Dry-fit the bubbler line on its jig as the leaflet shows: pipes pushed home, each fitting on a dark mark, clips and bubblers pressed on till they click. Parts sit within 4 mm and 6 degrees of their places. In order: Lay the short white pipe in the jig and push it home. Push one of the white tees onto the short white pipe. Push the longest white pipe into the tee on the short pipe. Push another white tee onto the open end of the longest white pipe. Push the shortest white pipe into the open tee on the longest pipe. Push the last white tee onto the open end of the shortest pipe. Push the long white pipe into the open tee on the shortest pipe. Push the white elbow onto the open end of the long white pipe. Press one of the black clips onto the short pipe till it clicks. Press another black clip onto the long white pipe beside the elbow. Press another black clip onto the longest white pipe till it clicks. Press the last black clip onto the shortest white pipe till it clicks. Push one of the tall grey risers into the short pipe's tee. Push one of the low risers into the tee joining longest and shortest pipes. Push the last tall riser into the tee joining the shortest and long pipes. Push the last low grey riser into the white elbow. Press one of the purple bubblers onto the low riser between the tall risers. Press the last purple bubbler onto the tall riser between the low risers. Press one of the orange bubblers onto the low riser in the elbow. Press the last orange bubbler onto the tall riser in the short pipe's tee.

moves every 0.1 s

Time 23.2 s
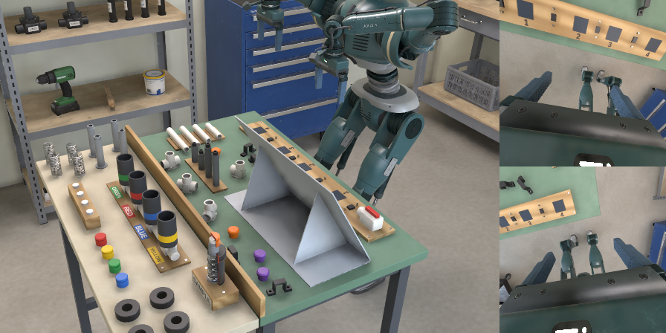C532 R515679742500600499452501588110e506638815 L561695669501600501453500588110e630625645

hold
R500498500 L500498500
R500492500e500492500 L500492500e500492500
R500483500e500483500 L500483500e500483500
R500476500e500477500 L500476500e500477500
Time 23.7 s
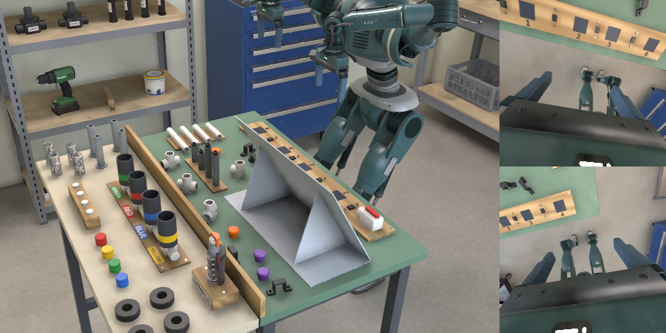C532 R515675741500600499452501588110e506634815 L561691669501600501453500588110e630621645

R500472500e501475499 L500472500e501476501
R500475500e501477499 L500475500e501477501
R500479500e500480500 L500479500e500479500
R500480500e500480500 L500480500e500479500
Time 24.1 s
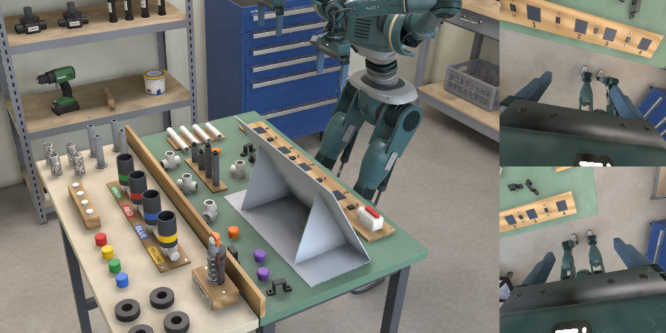C532 R515666742500600499452501588110e506625815 L561682669501600501453500588110e631612646

R500480500e500479500 L500480500e500480500
R500480500e500480500 L500480500e500480500
R500481500e500481500 L500481500e500480500
R500485500e499482500 L500485500e499481499
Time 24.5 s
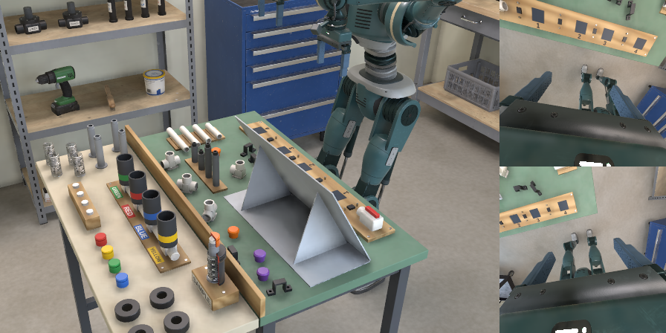C532 R515656742500600499452501588110e506616815 L561672669501600501453500588110e631603646

R500492500e499488501 L500492500e498487498
hold
hold
hold
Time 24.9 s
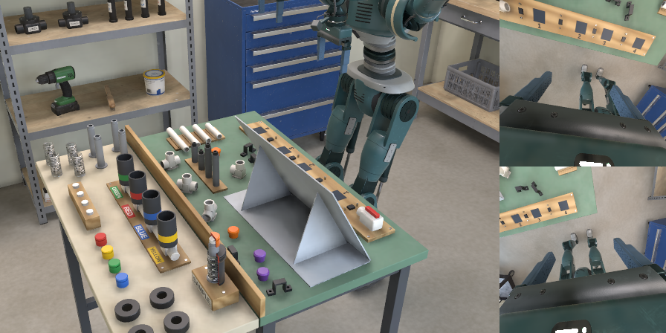C532 R515655742500600499452501588110e505613815 L561671669501600501453500588110e630600645

hold
hold
B503502504
B509506514
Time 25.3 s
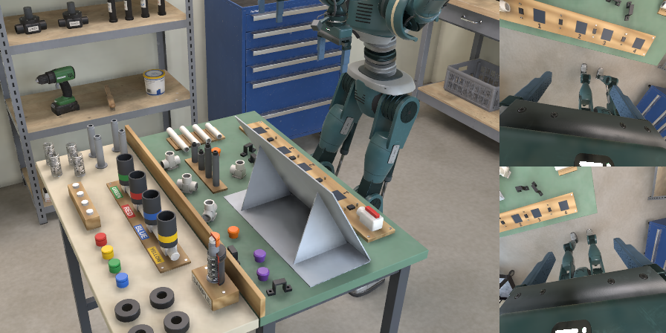C532 R515654741500600499452501588110e505613814 L561670669501600501452500588110e631600645

B516513526
B523519538
B529524548
B535528557
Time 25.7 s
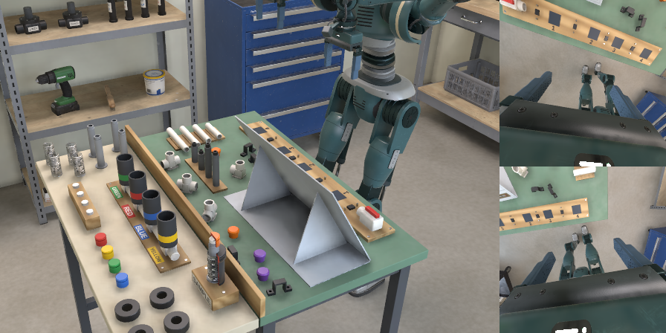C532 R514654720500600499444501583110e497613792 L567670653500600501444500583110e639600637

B540533566
B543536572
B546540577
B547541579
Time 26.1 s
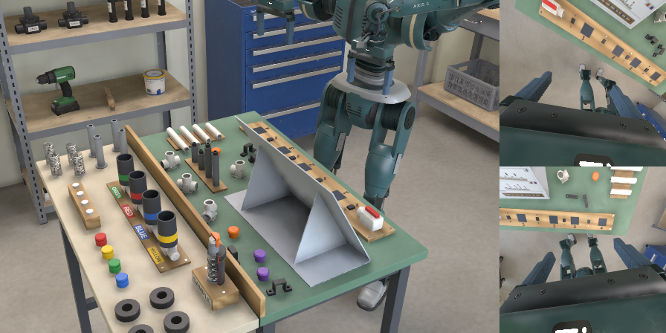C532 R518655678501600499428501569110e486613745 L584670624500600501428500569110e657600622

B548541580
B547541580
B546540578
B543538574
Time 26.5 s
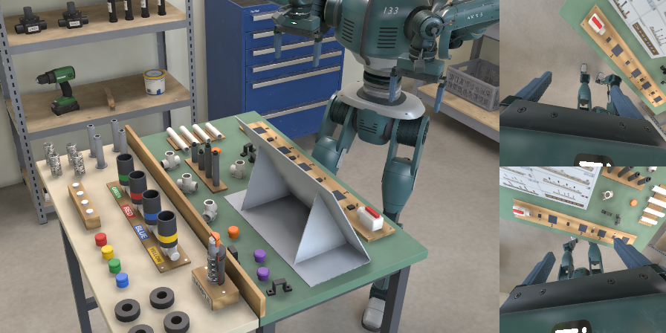C532 R533655633501600499414501551110e487613691 L610670595500600501414500551110e682600611

B540534568
B535529559
B531525551
B525520540
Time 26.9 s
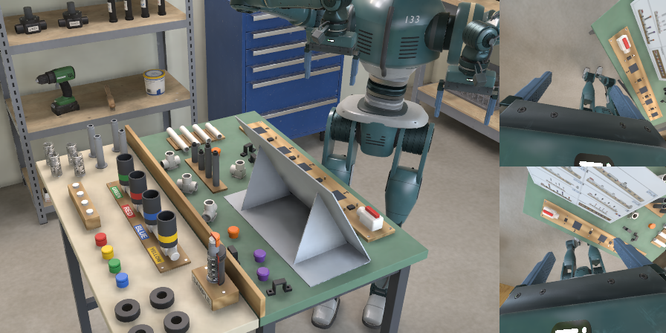C532 R552655601501600500406501534110e496613650 L634671578500600501406499535110e702600606

B518514529
B510508517
hold
hold
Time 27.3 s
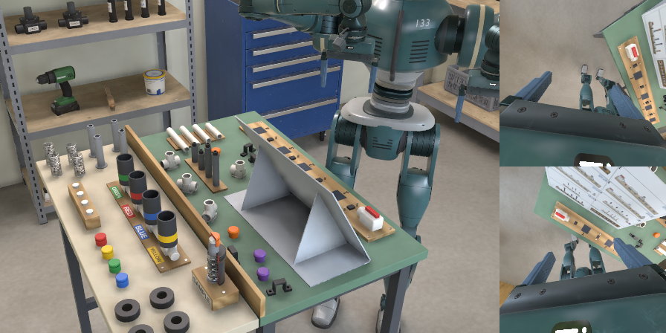C532 R559654592501600500404501529110e501613637 L643671573500600501404499529110e709600605

hold
hold
hold
hold
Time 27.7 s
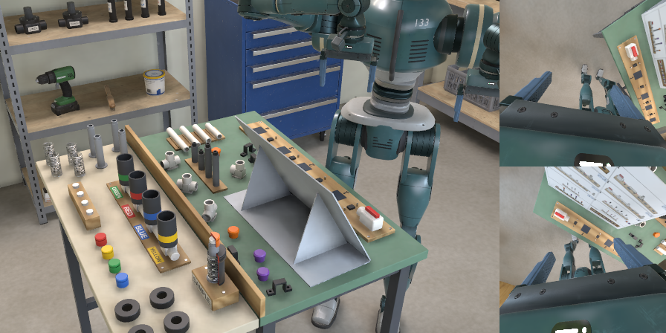C532 R559654592501600499404501529110e500613638 L642670573500600501404500529110e708600606

hold
R492505506500504500460
R483511513500508500460
R469520523500514500460
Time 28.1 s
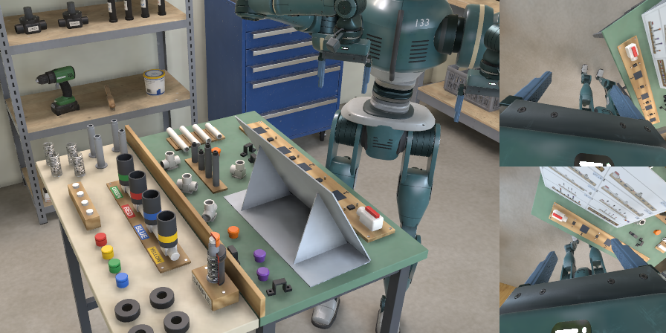C532 R557656594501600499405501532102e497614640 L643670573500600501404500529110e708600605

R458527532500520500460
R451532538500523500460
R451533539500524500460e467523558
R452533541501526500466e473524563
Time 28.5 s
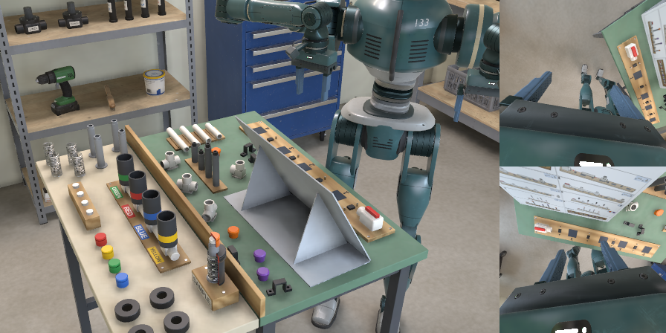C532 R537669609501600499421501562061e482623661 L642670573500600501404500529110e709600605

R454533543501527500500e479527567
R455533545501527500500
R456533546500528501500
R456533546500529501500
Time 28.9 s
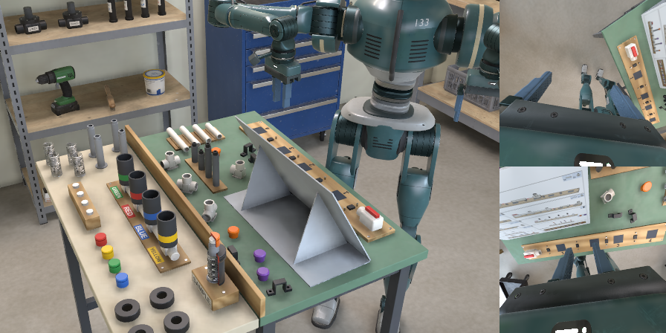C532 R518683628501600499451501587036e476636690 L642670573500600501404500529110e709600605

R457533547501530500500
R458532548501529500500
R458532549501530501500e529523569
R458533549500530501500
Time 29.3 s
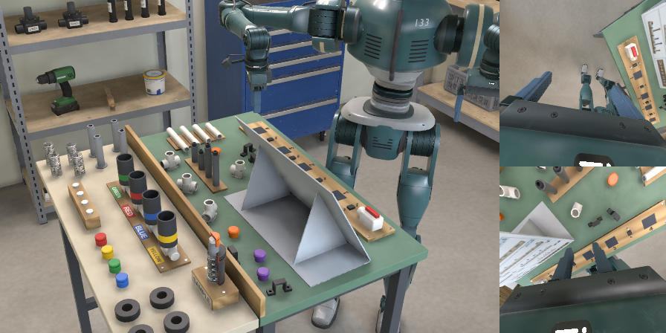C532 R500697648500600499493501600036e485646721 L642670573500600501404500529110e709600605

R459533548500530500500
R459533549501530500500
R459533549501531500500e534508537
R459534549500531501500e531508529
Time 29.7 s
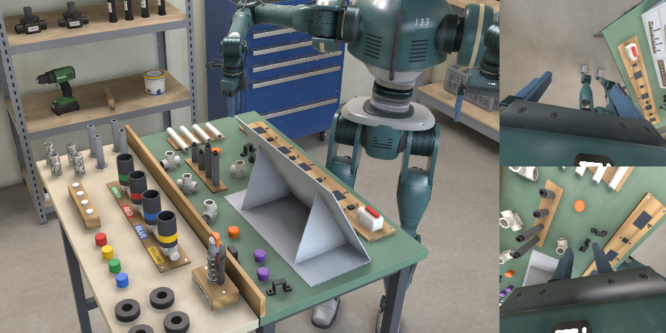C532 R483711669501600500537500593036e500651741 L643671573500600501404500529110e709600605

R460534548500530501500e525509520
R460535549501530501500e519507514
R461536547501529500500e514509509
R465535542500526500500e508509504
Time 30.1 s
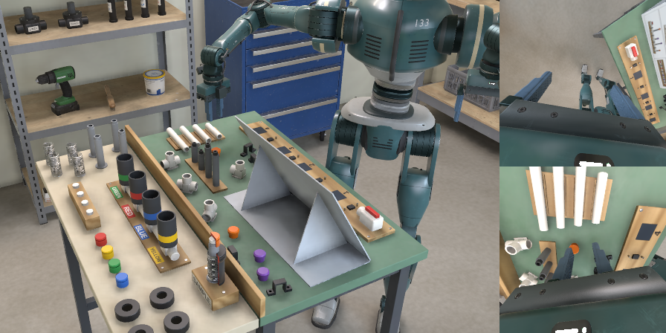C532 R466726689500600500573500569036e509654748 L643670573500600501404500529110e709600606

R469533536500523501500e503510500
R479526524500516501500e500509498
R488518513500509501500e499508497
R495509504
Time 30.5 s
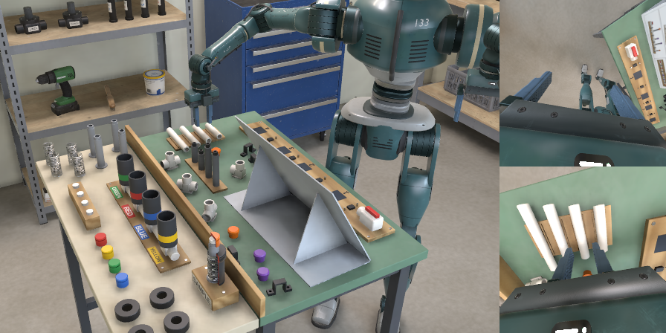C532 R457738701500600500587500549036e509658748 L642670573500600501404500529110e709600606

R498503501
hold
hold
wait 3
R500505500
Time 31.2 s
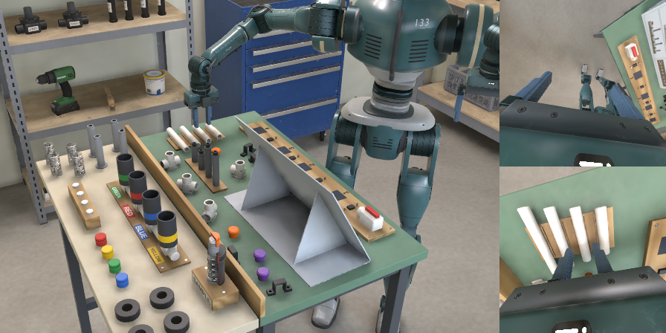C532 R456738701500600500588500548036e509658748 L643670573500600501404500529110e708600605

R500511500
R500518500500501500500
R500522500
R500518500
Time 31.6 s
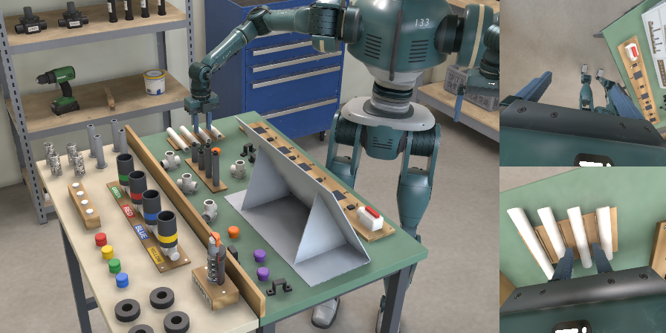C532 R456745701500600500588500548036e508660746 L643670573500600501404500529110e708600605

R500512500e498505497
Re501506499
R500502500
hold
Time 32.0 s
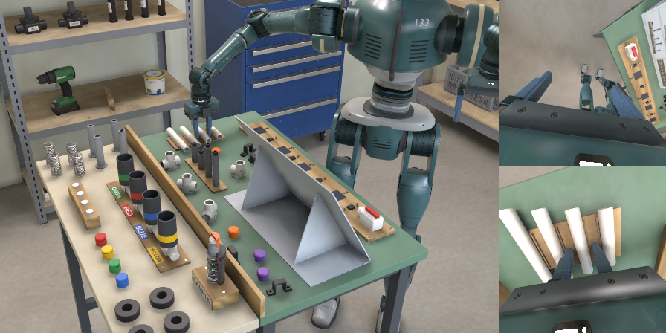C532 R456749701500600500588500547036e508662745 L642670573500600501404500529110e709600605

hold
R500500500500500500464
hold
hold
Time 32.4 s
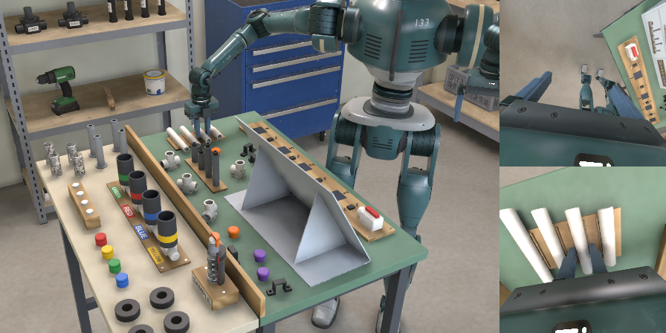C532 R456749701500600500588500547021e508662745 L643670573500600501404500529110e709600605

hold
hold
hold
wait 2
R500490500
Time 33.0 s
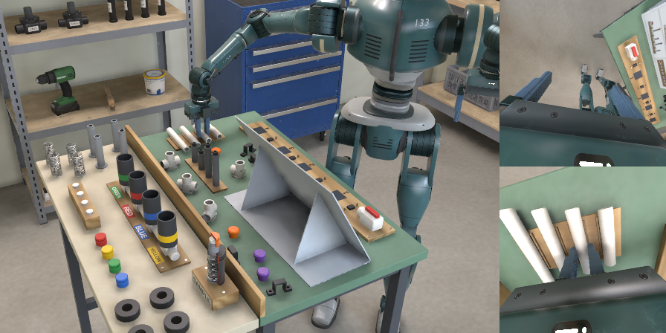C532 R456748701500600500588500547020e508662745 L642670573500600501404500529110e709600605

R502480498
R510474492
R519475483e505492506
R531478471e504496504
